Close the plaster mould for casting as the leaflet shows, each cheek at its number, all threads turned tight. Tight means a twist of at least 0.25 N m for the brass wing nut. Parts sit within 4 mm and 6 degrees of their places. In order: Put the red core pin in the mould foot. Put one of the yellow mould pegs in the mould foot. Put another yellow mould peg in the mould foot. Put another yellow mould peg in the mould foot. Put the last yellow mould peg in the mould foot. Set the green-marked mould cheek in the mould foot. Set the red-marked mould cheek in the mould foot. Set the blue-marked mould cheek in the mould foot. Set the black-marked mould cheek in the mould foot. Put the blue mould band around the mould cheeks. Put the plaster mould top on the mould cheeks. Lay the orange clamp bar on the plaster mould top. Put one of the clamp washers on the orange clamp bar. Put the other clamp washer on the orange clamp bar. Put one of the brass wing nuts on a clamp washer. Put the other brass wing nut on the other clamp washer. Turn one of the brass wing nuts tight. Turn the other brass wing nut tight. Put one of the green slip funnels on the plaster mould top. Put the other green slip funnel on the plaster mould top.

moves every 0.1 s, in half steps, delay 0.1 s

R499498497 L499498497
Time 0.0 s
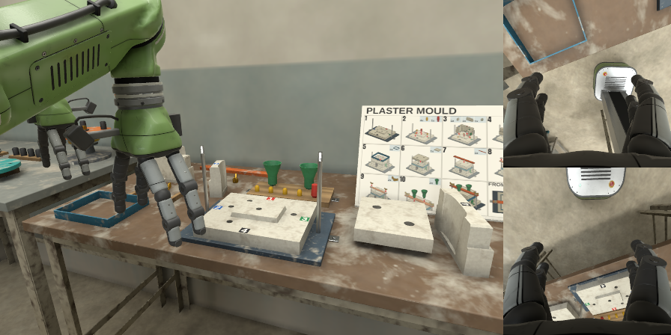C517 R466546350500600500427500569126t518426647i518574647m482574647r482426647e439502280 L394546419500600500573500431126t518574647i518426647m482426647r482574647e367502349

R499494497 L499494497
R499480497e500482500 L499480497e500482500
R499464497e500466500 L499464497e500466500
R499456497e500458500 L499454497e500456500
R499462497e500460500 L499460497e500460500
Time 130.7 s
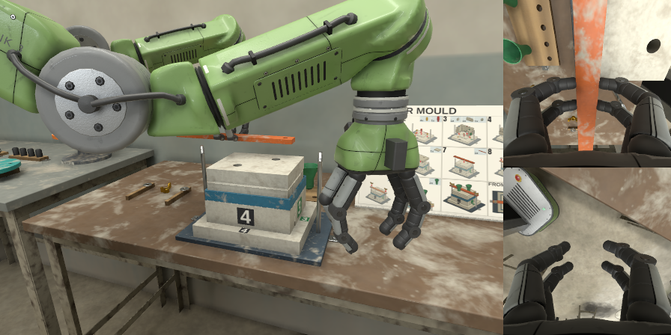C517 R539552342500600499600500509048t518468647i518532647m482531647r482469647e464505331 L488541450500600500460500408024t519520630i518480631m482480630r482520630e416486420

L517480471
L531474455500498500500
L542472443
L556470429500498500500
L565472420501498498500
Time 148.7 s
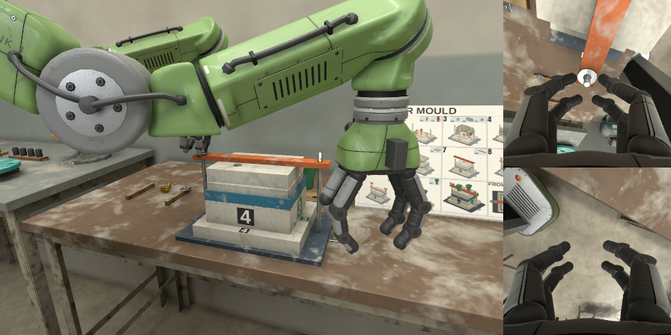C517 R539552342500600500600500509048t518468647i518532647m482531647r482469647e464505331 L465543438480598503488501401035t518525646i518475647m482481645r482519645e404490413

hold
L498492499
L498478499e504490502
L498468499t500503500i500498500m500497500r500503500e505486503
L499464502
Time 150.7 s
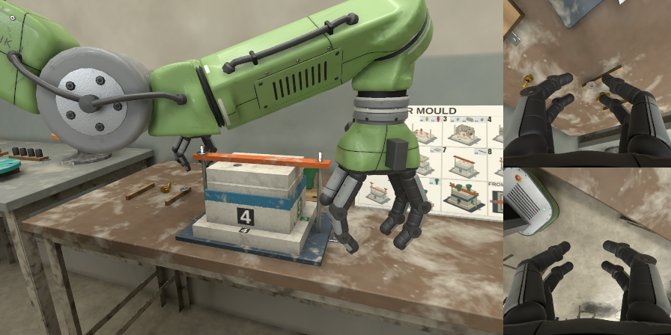C517 R539552342500600500600500509048t518468647i518532647m482531647r482469647e464505331 L454567479490598517412500452042t518529647i518471647m482471646r482529646e398510420

L449556557503546499500
L461546546502538501500
L473536531502526501500
L486522520500514500500
L495510506501506498500
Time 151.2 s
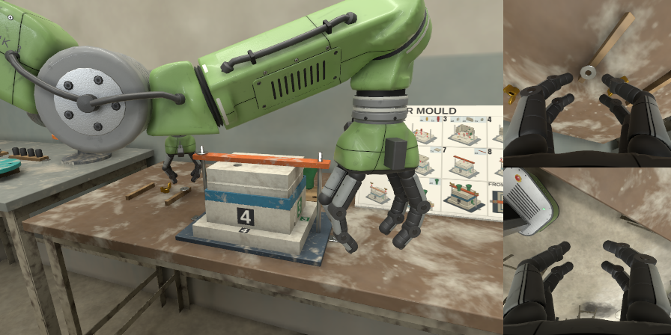C517 R538552342500600500600500509048t518468647i518532647m482531647r482469647e464505331 L443579491496598520401499484042t518529647i518471647m482471646r482529646e394514421

hold
hold
L496498498
L498506499
L499518502
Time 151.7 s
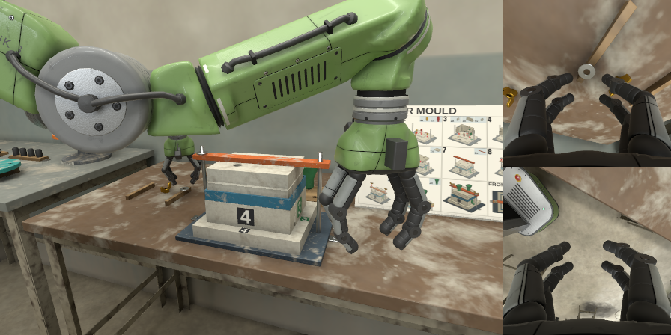C517 R538552342500600500600500509048t518468647i518532647m482531647r482469647e464505331 L443580492497598521401500485042t518529647i518471647m482471646r482529646e394514421

L499526502t500494500i500506500m500505500r500495500
L498526499t500489500i500512500m500511500r500489500
L500518500500500500500t500497500i500502499m500502500r500498500
Lt500496499i500508498m500507499r500493499
L498500499t500494498i500510497m500509497r500491497
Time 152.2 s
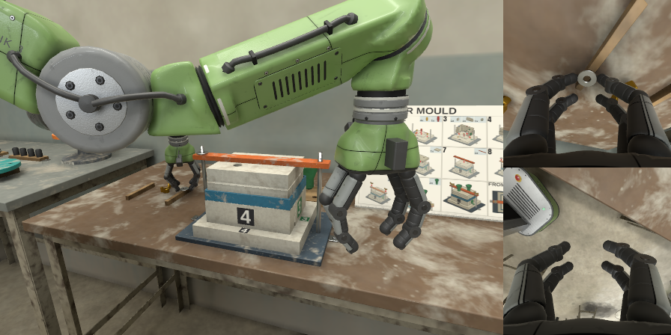C517 R538552342500600500600500509048t518468647i518532647m482531647r482469647e464505331 L443586492497598520401500485029t518522647i518478646m482477646r482523646e394515422

hold
Lm500506499r500494499
Li500507498
hold
L500498500
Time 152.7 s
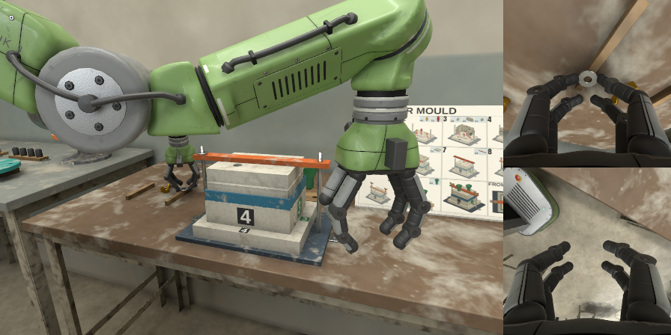C517 R538552342500600500600500509048t518468647i518532647m482531647r482469647e464505331 L443586492497598520401500485024t518521646i518481646m482487644r482513644e394515422

hold
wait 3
L499496497
L501484498500502500500
L507468495500504500500
L526456484500516500500
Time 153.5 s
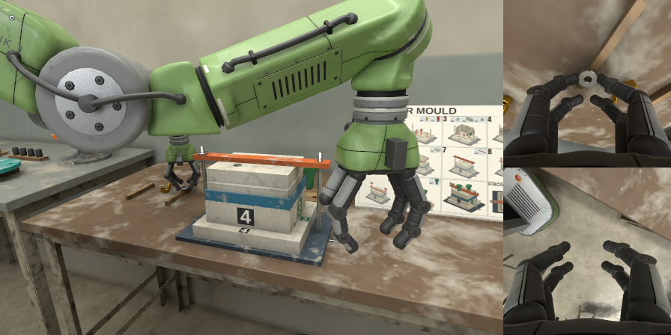C517 R538552342500600500600500509048t518468647i518532647m482531647r482469647e464505331 L444583492497598521401500487024t518521646i518481646m482487644r482513644e394514422

L548452471500530500500
L573448458500542500500
L588446450500552500500
L591442447498554499500
L592438446498554499500
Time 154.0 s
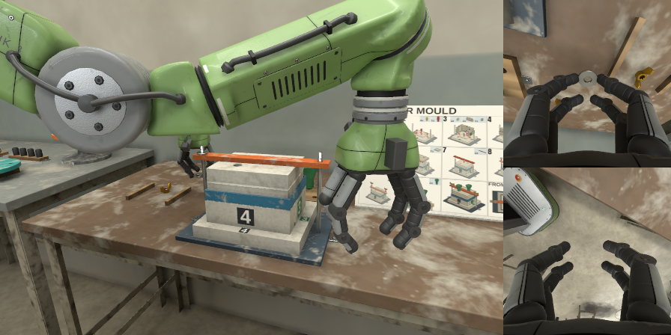C517 R538552342500600500600500509048t518468647i518532647m482531647r482469647e464505331 L463569481505598521403500525024t518521646i518481646m482487644r482513644e399511420

L593436448498552499500
L593436448498552499500
L591436447500552500500
L590438446500550500500
L590440445498552499500
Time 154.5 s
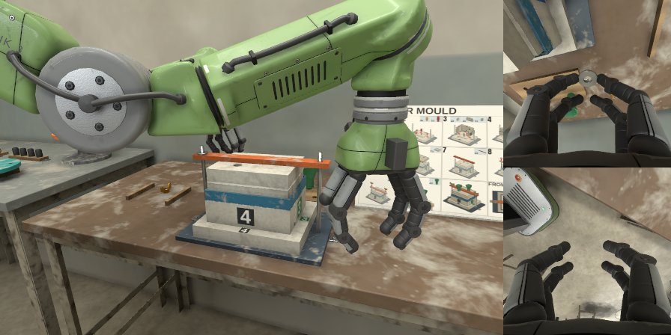C517 R539552342500600500600500509048t518468647i518532647m482531647r482469647e464505331 L488553467513598516425499567024t518521646i518481646m482487644r482513644e412504422

L590442440498552499500
L590448433498552499500
L586452427498554499500
L582460418499554497500
L576466411499554497500
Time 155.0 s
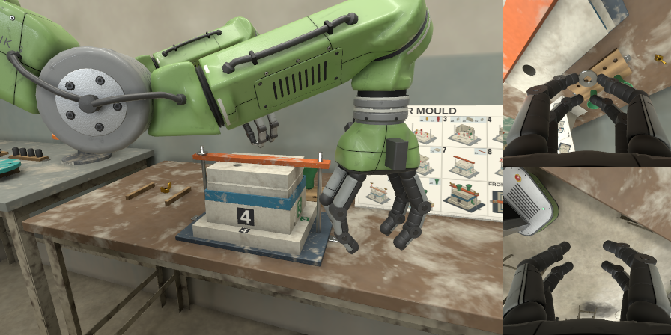C517 R539552342500600500600500509048t518468647i518532647m482531647r482469647e464505331 L512540448519598507465500594024t518521646i518481646m482487644r482513644e428495420

L572472406500552500500
L570476405500552500500
L569482403498552499500
L566486403499552497500
L559490413499548497500
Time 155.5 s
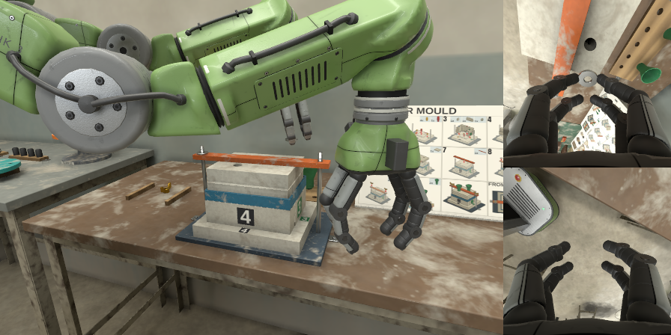C517 R539552342500600500600500509048t518468647i518532647m482531647r482469647e464505331 L531535422520598498513500599024t518521646i518481646m482487644r482513644e443485414

L550494427498540499500
L538500447498530499500
L523506467499520497500
L509506487
hold
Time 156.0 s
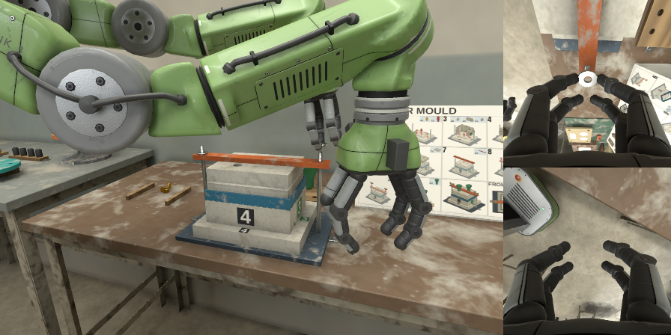C517 R539552342500600500600500509048t518468647i518532647m482531647r482469647e463505331 L541535409519598492537500593024t518521646i518481646m482487644r482513644e451478409

hold
hold
L496498500500500500500
hold
L496502498
L496510500499500497500
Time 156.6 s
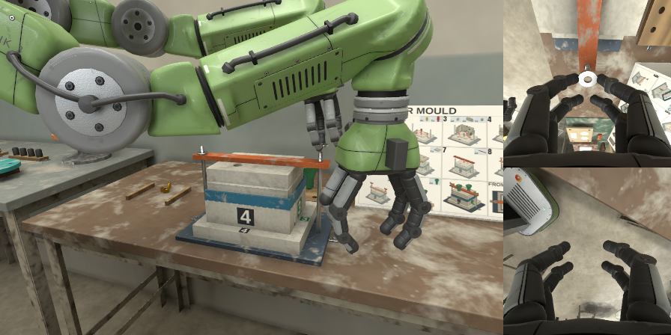C517 R539552342500600500600500509048t518468647i518532647m482531647r482469647e464505331 L541535409519598492537500593024t518521646i518481646m482487644r482513644e451478409

L494516499
L493520501
L496520500
L497522501
L497518501
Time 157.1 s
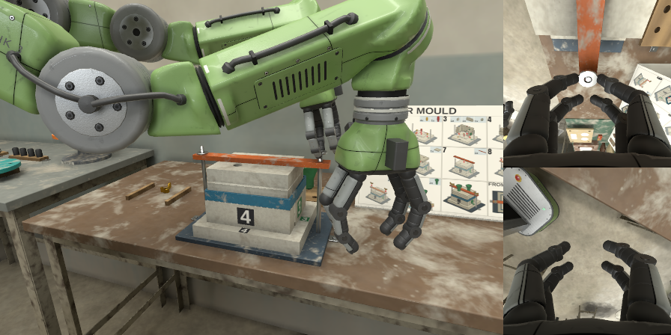C517 R539552342500600500600500509048t518468647i518532647m482531647r482469647e463505331 L541540409520598492537500593024t518521646i518481646m482487644r482513644e450481409

L496510500
hold
hold
hold
hold
hold
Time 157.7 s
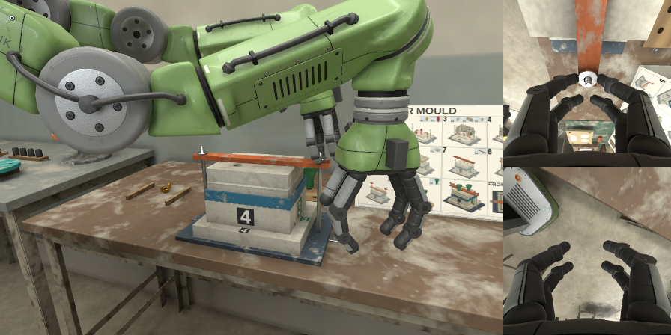C517 R539552342500600500600500509048t518468647i518532647m482531647r482469647e463505331 L541542409520598492537500593024t518521646i518481646m482487644r482513644e450481409

hold
L496496500
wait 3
L496498500t500497499i500504499
Lt500501500i500501500
Li500499500m500499500r500501500
Lt500501500i500498500m500498500r500502500
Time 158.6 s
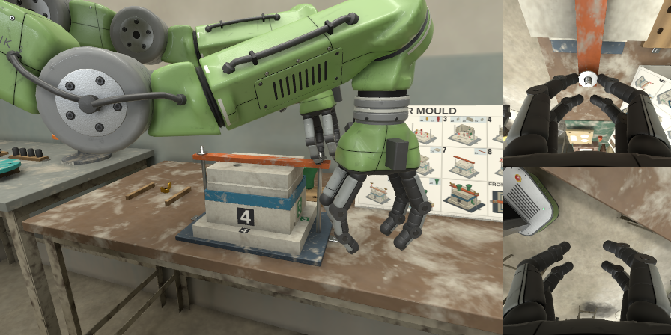C517 R539552342500600500600500509048t518468647i518532647m482531647r482469647e463505331 L540542409520598492537500593026t518522646i518480646m482487644r482513644e450481409

Lt500502500i500497500m500497500r500503500
Lt500503500i500497500m500496500r500504500
Lt500504500i500495500m500491501r500509501
Lm500490502r500510502
Lm500492502r500508502
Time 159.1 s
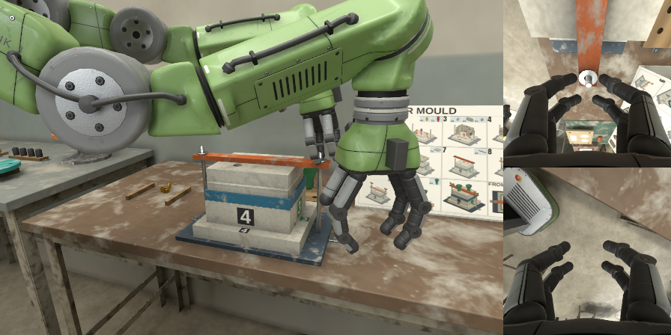C517 R539552342500600500600500509048t518468647i518532647m482531647r482469647e464505331 L540542409520598492537500593035t518526646i518476646m482480645r482520645e450481409

Li500498500m500495501r500505501
L497490501
L497478501r500502500
L495466502t500496500i500504500m500505500r500496500
L490462502m500505500
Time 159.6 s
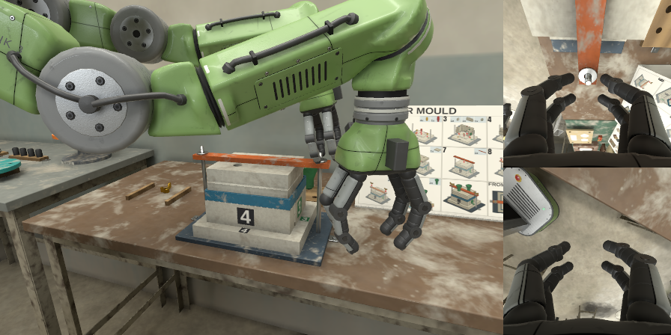C517 R539552342500600500600500509048t518468647i518532647m482531647r482469647e464505331 L540540409520598492537500593038t518527646i518473646m482474646r482526646e450480409

L477468515502494501500t500496500i500504500
L453486532501484503500t500496500i500504500m500504500r500496500
L428502549501474503500t500496500i500504500m500504500r500496500
L410510560500468504500t500496500i500504500
L402510567500464504500t500492497i500512496m500512496r500488496
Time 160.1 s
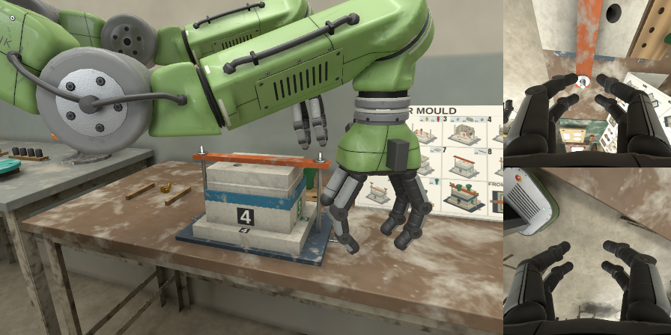C517 R539552342500600500600500509048t518468647i518532647m482531647r482469647e464505331 L530535417520598496524499597024t518520646i518480646m482481646r482520646e439488412

L398510570501464507500t500499500i500501500m500501500r500499500
L398508570501464507500t500494498i500508497m500509497r500491497
L398508570499464506500t500503502i500496502m500495502r500504502
L400510571499464506500
L399514572499464506500
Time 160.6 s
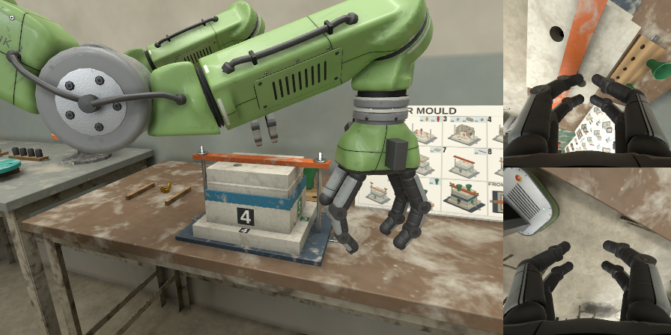C517 R539552342500600500600500509048t518468647i518532647m482531647r482469647e464505331 L504538435517599501492500600014t518515646i518485645m482486645r482514645e419496416

L399518572498462508500
L400524571498462508500
L402532571499464506500
L404540571499464506500
L408546568497464505500
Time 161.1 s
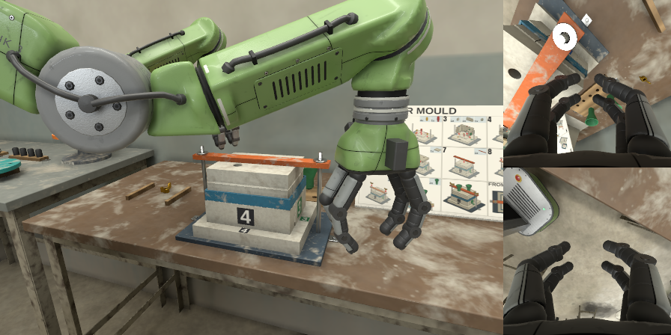C517 R538552342500600500600500509048t518468647i518532647m482531647r482469647e464505331 L478544454511599504460500591020t518518647i518482646m482482646r482517646e403501418

L410550567497464505500
L411554565499464506500
L414558564497464505500
L417562563497464505500
L417564563498464504500
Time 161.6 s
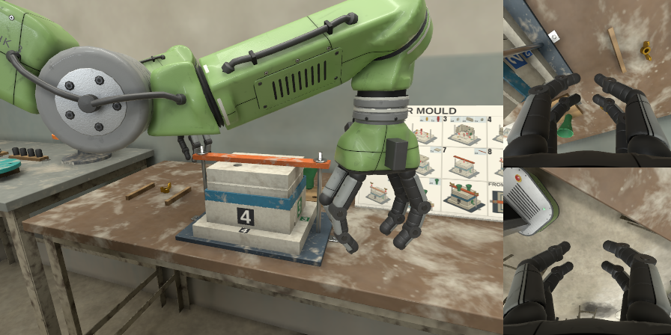C517 R538552342500600500600500509048t518468647i518532647m482531647r482469647e464505331 L455558472505600503432501573020t518518647i518482646m482482646r482517646e394506419

L417562563498464504500
L417560563498464504500
L423556560498466504500
L432548551498470504500
L446536540499478502500
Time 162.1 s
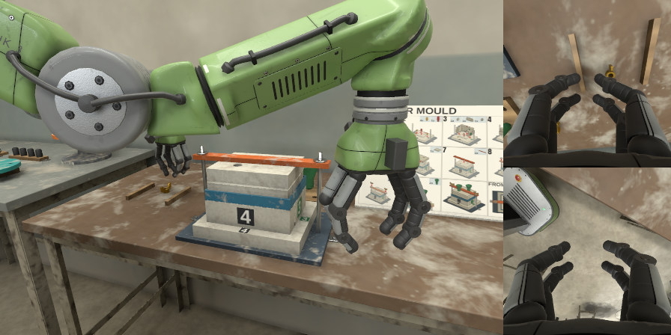C517 R538552342500600500600500509048t518468647i518532647m482531647r482469647e464505331 L435574488501600501412501548020t518518647i518482646m482482646r482517646e391509424

L462528528500484500500
L479516516500490500500
L490506506
hold
hold
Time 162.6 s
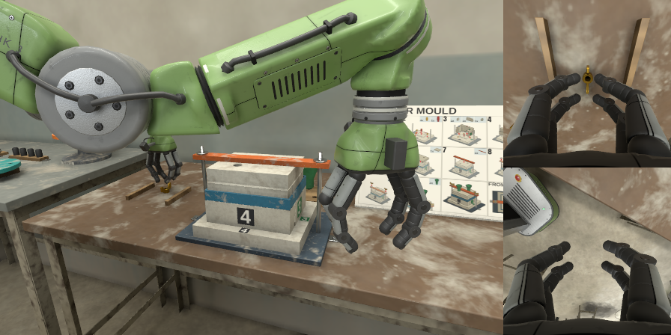C517 R538552342500600500600500509048t518468647i518532647m482531647r482469647e464505331 L428580494501600500408501539020t518518647i518482646m482482646r482517646e391510426

hold
hold
hold
L501500498
hold
L501498498
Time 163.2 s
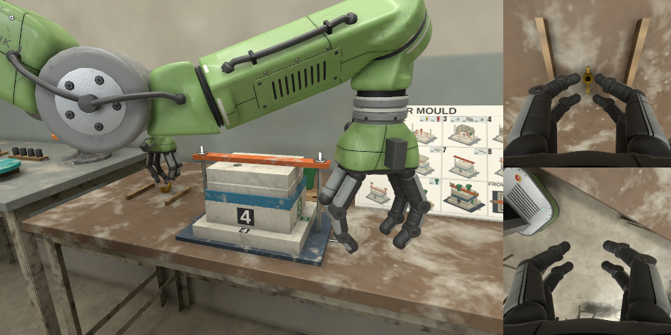C517 R538552342500600500600500509048t518468647i518532647m482531647r482469647e464505331 L428580494501600500408501539020t518518647i518482646m482482646r482517646e391510426

hold
hold
L496514496500498500500
L492528494499496502500t500497500i500502500m500503500r500498500
L491534496t500494500i500504500m500505500r500495500
